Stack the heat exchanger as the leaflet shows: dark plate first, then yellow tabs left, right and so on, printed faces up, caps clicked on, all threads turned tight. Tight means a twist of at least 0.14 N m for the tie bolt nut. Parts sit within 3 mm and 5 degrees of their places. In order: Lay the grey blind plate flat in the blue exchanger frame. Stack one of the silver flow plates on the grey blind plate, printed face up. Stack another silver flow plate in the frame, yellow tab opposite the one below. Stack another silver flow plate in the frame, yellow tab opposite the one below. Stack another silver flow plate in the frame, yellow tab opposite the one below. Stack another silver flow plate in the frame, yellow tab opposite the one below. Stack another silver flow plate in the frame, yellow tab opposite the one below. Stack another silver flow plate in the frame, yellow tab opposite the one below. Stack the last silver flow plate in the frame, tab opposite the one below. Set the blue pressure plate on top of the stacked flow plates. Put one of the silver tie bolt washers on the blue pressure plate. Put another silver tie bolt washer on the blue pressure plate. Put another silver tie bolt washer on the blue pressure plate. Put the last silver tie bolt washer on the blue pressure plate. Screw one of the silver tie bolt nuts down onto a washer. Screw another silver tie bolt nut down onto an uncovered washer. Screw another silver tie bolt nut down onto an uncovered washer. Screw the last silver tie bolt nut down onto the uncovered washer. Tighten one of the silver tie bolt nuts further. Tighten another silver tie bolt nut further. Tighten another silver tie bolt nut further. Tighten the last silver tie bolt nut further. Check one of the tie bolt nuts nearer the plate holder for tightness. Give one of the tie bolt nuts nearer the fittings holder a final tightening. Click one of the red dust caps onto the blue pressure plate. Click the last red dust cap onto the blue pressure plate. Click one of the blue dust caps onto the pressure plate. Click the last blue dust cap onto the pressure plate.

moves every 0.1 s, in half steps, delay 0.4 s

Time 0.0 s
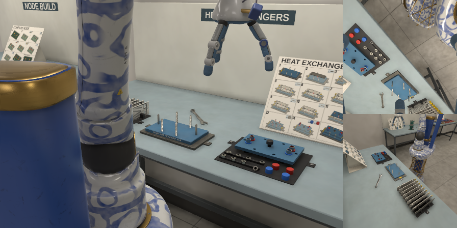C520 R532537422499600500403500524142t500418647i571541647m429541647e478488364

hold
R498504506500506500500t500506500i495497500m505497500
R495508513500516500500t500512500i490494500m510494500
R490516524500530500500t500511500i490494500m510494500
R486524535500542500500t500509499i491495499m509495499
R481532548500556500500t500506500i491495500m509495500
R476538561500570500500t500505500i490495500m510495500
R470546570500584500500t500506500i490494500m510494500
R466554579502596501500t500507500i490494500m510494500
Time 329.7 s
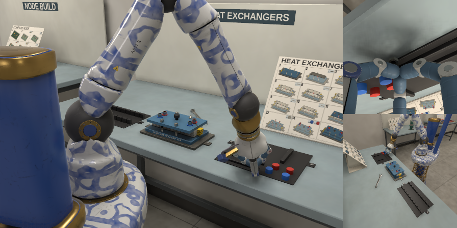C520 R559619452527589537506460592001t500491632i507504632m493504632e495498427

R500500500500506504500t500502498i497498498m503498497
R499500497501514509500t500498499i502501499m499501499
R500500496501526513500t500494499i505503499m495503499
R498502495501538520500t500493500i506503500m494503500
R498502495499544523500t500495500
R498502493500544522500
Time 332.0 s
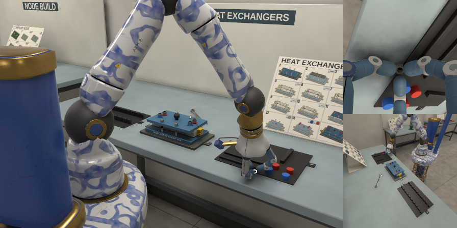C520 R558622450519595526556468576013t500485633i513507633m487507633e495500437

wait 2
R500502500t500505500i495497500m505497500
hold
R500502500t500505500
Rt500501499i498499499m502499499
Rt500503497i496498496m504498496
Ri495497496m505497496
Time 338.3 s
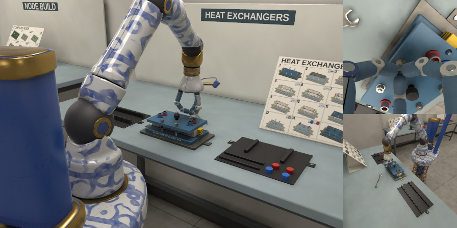C520 R516604524500600501448501415007t500488632i510506633m490506633e487505458

hold
Rt500504497i496497497m505498497
Rt500503498i497498498m504498498
R500500500500504500500
R500500500500522500500
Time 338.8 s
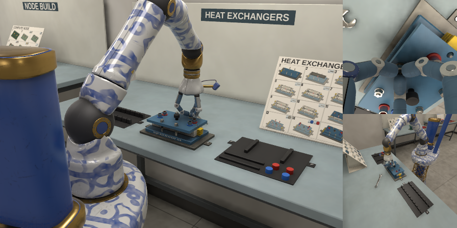C520 R516606523500600500448500415007t500489632i510506633m489506633e489506458

R500500500500546500500
R500502500500578500500
R500502500499604502500
R500502500499614502500t500504497i496497497m505497497
R500502500498616499500i495497497m506497496
R500502500498618499500
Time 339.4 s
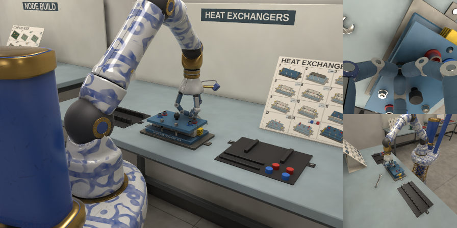C520 R516606523500600500434500425007t500489632i510506633m490506633e488506458

R500502500500618500500
R500502500500616500500
R499502502499616502500
R499502502499618502500
R500502500500616500500
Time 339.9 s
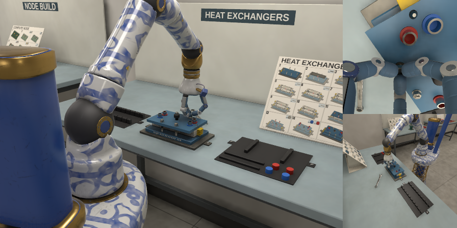C520 R516606523500600500402500517007t500489632i510506633m490506633e482505462

R500502500498616499500
R500502500499618502500
R502502501500618500500
R500502500500616500500
R500502500500618500500
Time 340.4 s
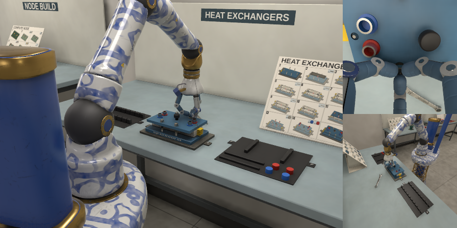C520 R516606523500600501469499595007t500489632i510506633m490506633e476505465

R500502500500618500500e470510521
R500502500500616500500
R500502500500616500500
R500502500500616500500
R500502500500618500500
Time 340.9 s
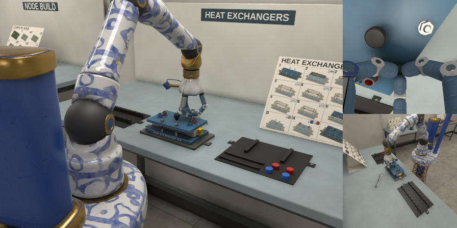C520 R516606523500600500570500571007t500489632i510506633m490506633e469506469

R500500500500618500500
R500500500500616500500
R500500500500616500500
R500500500500616500500e470520522
R500500500500616500500
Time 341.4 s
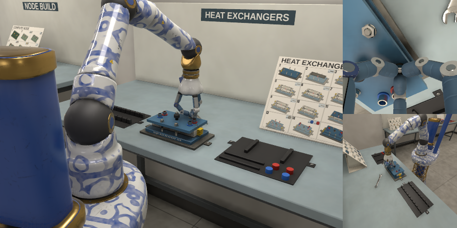C520 R516607523500600500596500471007t500489632i510506633m490506633e462509474

R500500500500616500500
R498500499501616498500
R498500499501608498500
R498500499500568500500
R500500500500526500500
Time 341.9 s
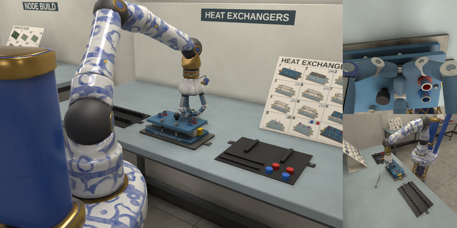C520 R516607523500600500530500405007t500489632i510506633m490506633e455513480

hold
Ri494497496
Rt500503498i495498497m504498497
R498500499500496500500t500501499i498499499m501499499
R498500499500488500500t500499500i501500500m499500500
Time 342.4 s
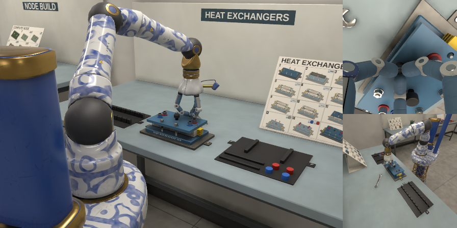C520 R516607523500600500448500415007t500489632i510506633m490506633e451517483

R500500500500468500500t500498500i501501500m499501500
R500498500500442500500t500498500i502501500m498502500
R500498500499416502500t500497500i503502500m497502500
R501498498500396500500t500498500e521484485
R503498499500386500500
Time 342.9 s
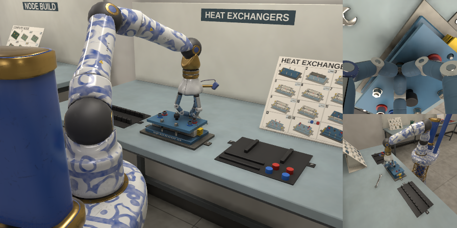C520 R516607523500600500454500411008t500488632i511506633m490506633e451517483

R500498500500384500500
R500498500500386500500
R500500500500384500500
R500500500500384500500
R501500498500384500500
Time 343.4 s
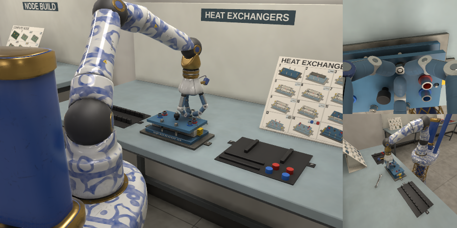C520 R516606523500600500529500404015t500485632i514508633m487508633e455513479

R500498500500386500500
R500498500500386500500
R502498501500386500500
R500500500500384500500
R500500500500384500500
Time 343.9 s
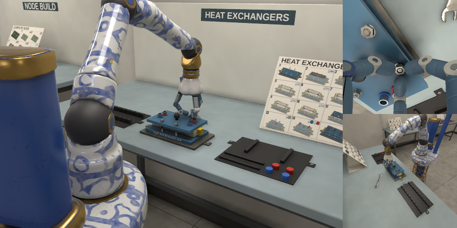C520 R516606523500600500599500490015t500485632i514508633m487508633e463508473

R500500500500384500500e520496488
R500500500500386500500
R500500500500384500500
R501500498500384500500
R500500500500386500500
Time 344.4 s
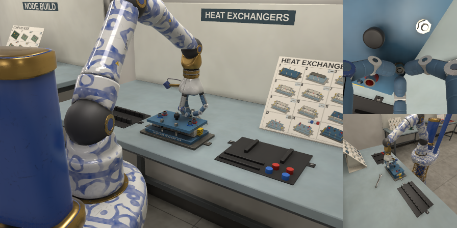C520 R516606523500600500557500582015t500485632i514508633m487508633e470506469

R500500500501384498500
R500500500501384498500
R500500500500384500500
R500502500500384500500i500500499
R500502500500386500500
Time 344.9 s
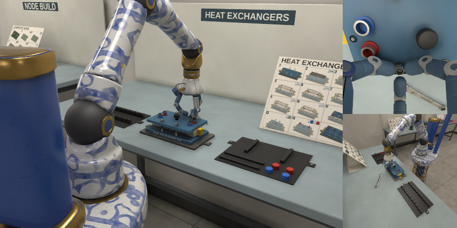C520 R516606523500600500455500589015t500485632i514508633m487508633e476505465

R500500500500386500500
R500500500500384500500
R500500500502384501500e520502488
R500502500502386501500
R500504500503394499500
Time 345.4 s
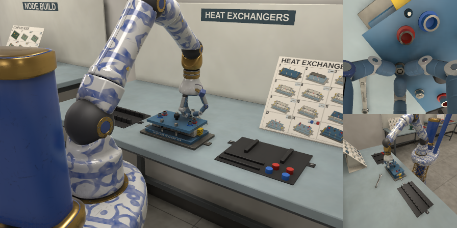C520 R516607523500600500400500503015t500485632i514508632m487508633e483505461

R501502498501432498500
R501498498500474500500
hold
R500500500
Rt500502500i498499500m503498499
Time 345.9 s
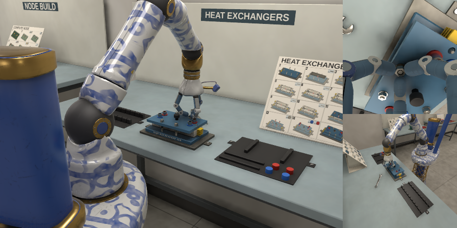C520 R516607523500600500444500417015t500485632i514508632m487508633e489506458

R500500500500502500500t500505500i496498500m505497499
R500500500500506500500m504497500
R500500500500510500500t500504500i496498500m501499500
R500500500500516500500t500500499i499500500
R500500500500534500500t500502498i497498497m504497497
R500502500500558500500t500503497i496498496m505497496
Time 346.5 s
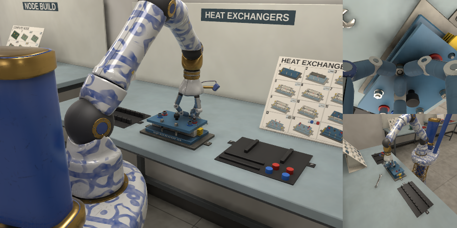C520 R516607523500600500448500415011t500487632i512507632m489507632e489506458

R500502500500586500500t500503498i496498497
R500502500499604502500i495497497m506496496
R500502500497612501500t500504498
R500502500497614501500i494496496m507496495
R500502500498616499500t500505497m508495494
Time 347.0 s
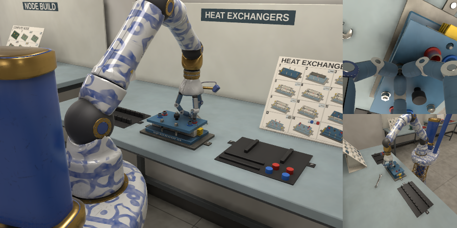C520 R516607523500600500427500432008t500488632i511506632m490506633e488506459

R500502500500614500500i493495495m509495494
R500502500500614500500
R500502500500616500500
R500502500497616501500
R500502500499614502500
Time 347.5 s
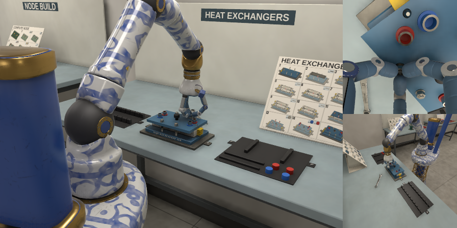C520 R516607523500600500404500527008t500488632i510506632m489506632e482505462

R500502500500614500500
R500502500500614500500
R500502500500614500500
R500502500500614500500
R500502500499614502500
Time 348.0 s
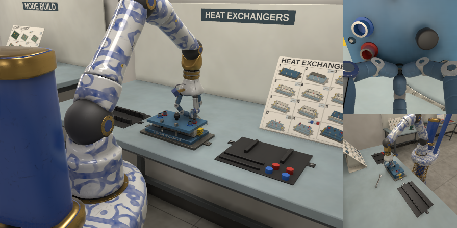C520 R516607523500600500477500597008t500488632i510506632m490506632e476505466

R500502500499614502500
R500502500500614500500
R500502500500616500500
R500502500500614500500
R500502500500614500500
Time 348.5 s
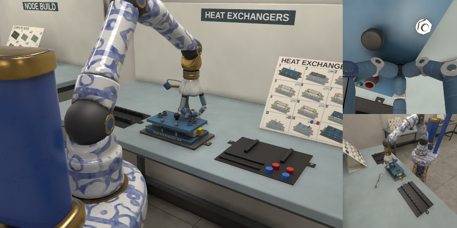C520 R516607523500600500574500567008t500488632i510506632m490506632e469506470

R500502500500614500500
R500502500500614500500
R500502500500616500500
R500502500500614500500
R500502500500614500500e469522524
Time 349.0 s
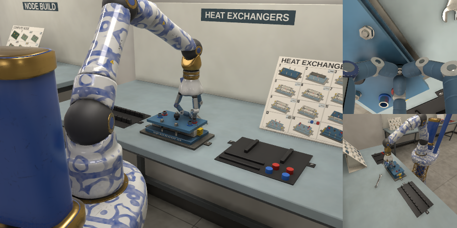C520 R516607523500600500595500468008t500488632i510506632m490506632e463509474

R500502500500614500500
R500502500500616500500
R500502500500606500500
R500502500500568500500
hold
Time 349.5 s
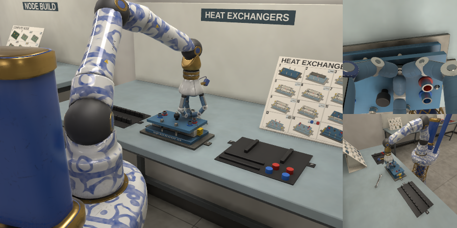C520 R516607523500600500518500402008t500488632i510506632m490505632e456513479

hold
hold
R500500500498496499500t500503498i496497497m505498497
R500500500498488499500t500499500i499500500m501500500
R500500500500466500500i501500500m499501500
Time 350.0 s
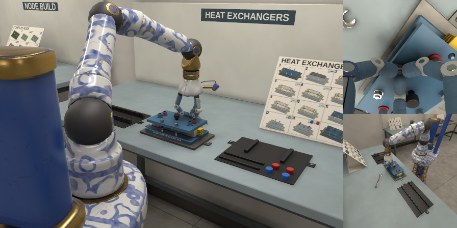C520 R516607523500600500448500415008t500488632i510506632m490506632e451517483

R500500500500442500500t500498500i502501500m498501500
R501498498500416500500t500497500i502501500m497502500
R500498500500394500500t500498500i502501500m498501500
R501498498500386500500
R500498500498386499500m499501500
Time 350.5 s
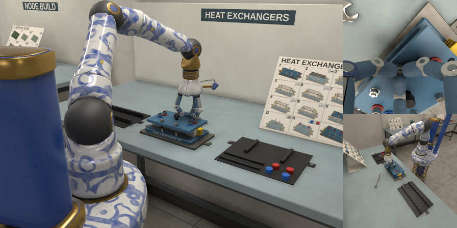C520 R516607523500600500463500407009t500487632i511506632m489506632e452516482

R500498500498384499500
R500498500500384500500
R500498500500386500500
R500500500500386500500e521490485
R500500500500386500500
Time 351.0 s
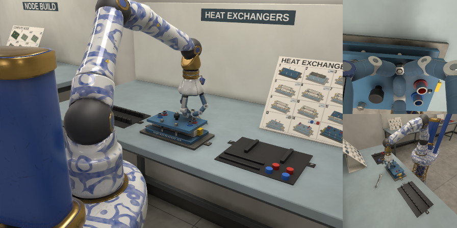C520 R516607523501600499557499418014t500485632i513507632m487507632e458511477

R502500501500384500500
R503498499500384500500
R501500498500384500500
R498500499500384500500t500499501
R500498500500386500500
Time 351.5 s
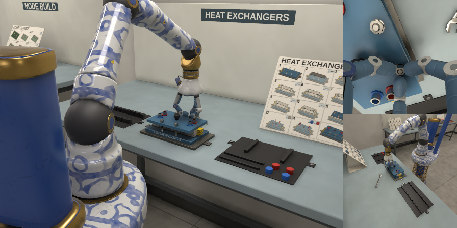C520 R516607523501600500599499511014t500485632i513507632m487507632e464507472

R500498500500386500500
R500500500500386500500
R500500500500384500500
R500500500501384498500
R500500500501384498500
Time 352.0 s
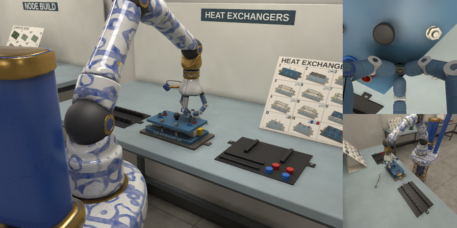C520 R516607523500600501538499592014t500485633i513507632m487507632e472505468

R500500500500386500500e519500490
R500500500500386500500
R500500500500384500500
R500500500501384498500
R500500500501384498500
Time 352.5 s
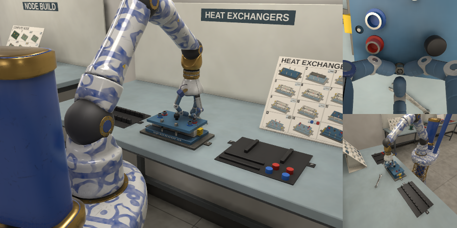C520 R516607523500600501437499577014t500485633i513507632m487508632e478505463

R500500500500386500500
R500502500500386500500
R500502500503384499500
R500502500503392499500
R500500500500432500500
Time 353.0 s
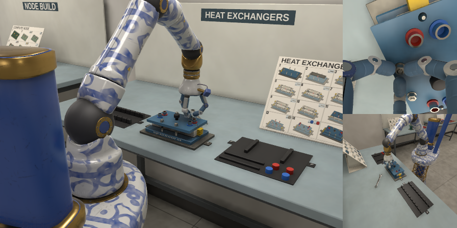C520 R516607523500600500402500481014t500485633i513507632m487508632e484505460

hold
R500500500
hold
Rt500503500i498499501m502499501
R500500500500502500500t500505500i496498501m504498501
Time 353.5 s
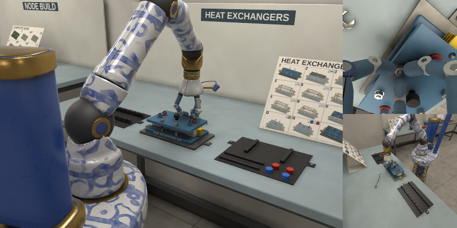C520 R516607524500600500448500415014t500485633i513507632m487508632e491507457

R501500498500504500500t500505500i496498500m504498500
R501500498500508500500t500505500m505497500
R500500500500516500500t500501499i497499498m503499498
R500502500500536500500t500503497i495497496m506497496
R500502500500560500500m505497495
R500502500499586502500
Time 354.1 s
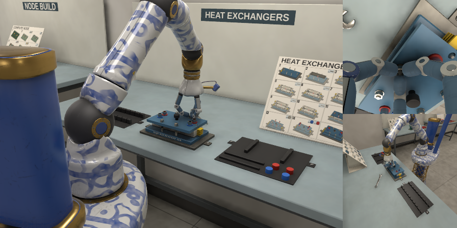C520 R516607523500600500446500416009t500488633i511506633m489506634e491507457

R500502500499604502500
R500500500500612500500
R500500500498614499500
R500500500497614501500
R500502500499614502500t500504497i494496496m506497496
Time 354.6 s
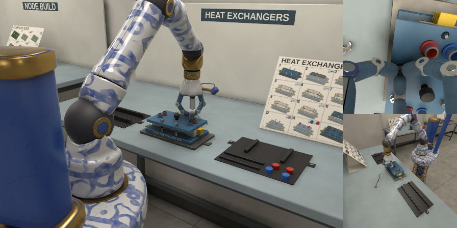C520 R516607523499600500411499455008t500489632i510506633m489506633e488506459

R500502500500616500500
R500502500500616500500t500505497i493496495m507496495
R500502500499614502500
R500500500499614502500t500506496i492495494m508495494
R500502500500614500500
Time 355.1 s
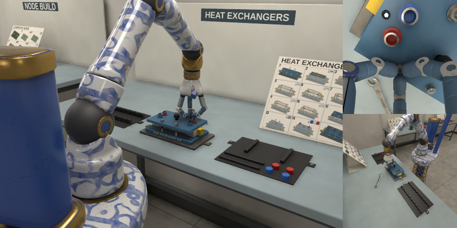C520 R516607523500600501417499556008t500489632i510506633m489506633e482505462

R500502500500614500500
R502500501499614502500
R502500501499616502500
R500502500500614500500
R500502500500616500500
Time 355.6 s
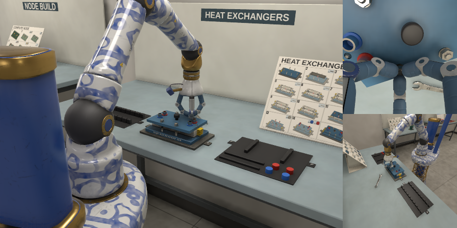C520 R516607523500600501508499600007t500489632i510506633m489506633e475505466

R500502500500614500500
R501500498500614500500
R501502498500614500500
R501500498500614500500
R501500498500614500500
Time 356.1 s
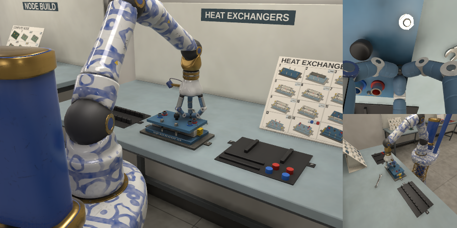C520 R516607523500600501591499541007t500489632i510506633m489506632e469506470

R501500498500614500500
R501500498500616500500e470518522
R501500498500614500500
R500500500500614500500
R500500500502614501500
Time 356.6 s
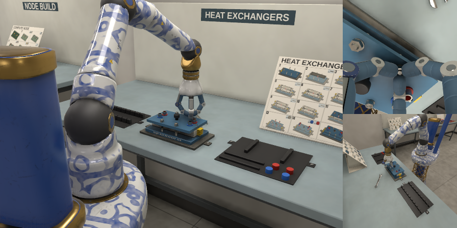C520 R516608523501600500580500440007t500488632i510506633m489506632e462509474

R501500498502616501500
R500500500500606500500
R500502500500566500500
R500500500500524500500
hold
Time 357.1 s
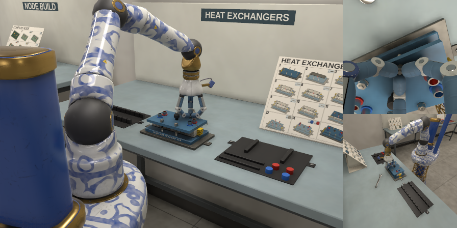C520 R516608523500600500486500401007t500488632i510506633m489505633e455513480

hold
hold
Rt500503498i496497497m505498497
R500498500t500501500i499500500m501500500
R500496500500490500500t500499500i501500500m499500500
R500496500500480500500t500498500i502501500m498501500
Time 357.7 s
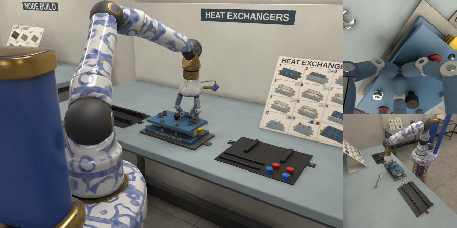C520 R516608523500600500448500414007t500488632i510506632m489506633e452516482

R500498500500466500500t500497500i503501500m497501500
R500500500498454499500t500497500i503502500m498502500
R501500498498440499500
R500500500499428502500
R498500499499412502500
R500498500500402500500e516488487
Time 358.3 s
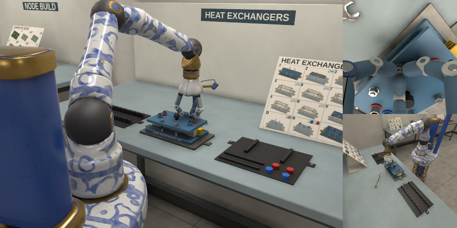C520 R516607524500600500465500406012t500486633i512507633m487506633e453515481

R500498500500396500500
R500500500499394502500
R500500500499392502500
R500500500499390502500
R500500500499392502500
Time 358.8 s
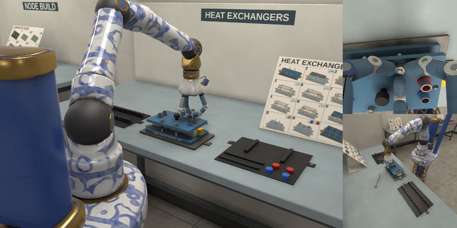C520 R516607523500600499531499405015t500485633i513508633m487507632e457512478

R502498501499392502500
R500500500499390502500
R500500500499392502500
R500500500500392504500
R499500497500392504500
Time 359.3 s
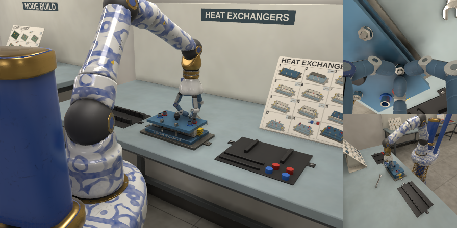C520 R516607523500600498599500485015t500485633i513508633m487508632e464509474

R500500500499392504500
R500500500499392502500
R500500500500390504500
R500498500500392504500
R502498501500392504500
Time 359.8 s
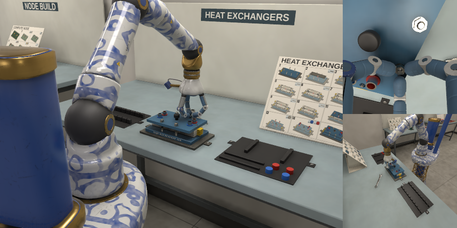C520 R516607523499600498565502576015t500485632i513508633m487508633e471507470

R500500500500392504500e518500492
R500500500500392504500
R500500500500392504500
R500500500502392507500
R500500500502390507500
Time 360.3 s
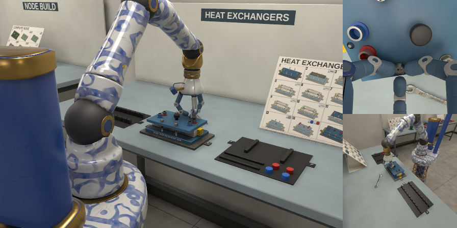C520 R516607523499600496470503595015t500485632i513508633m487508633e477507466

R500500500502392505500
R500500500502392505500
R501500498502396505500
R500500500502400505500
R500500500500412504500
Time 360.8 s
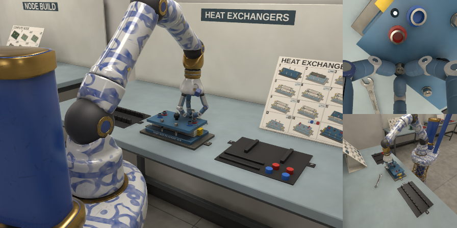C520 R516607523498600495403499525015t500485632i513508633m487508633e484507464

R500500500500424504500
R500502500500436504500
R500504500500450504500
R500504500501464503500
R500502500502476501500
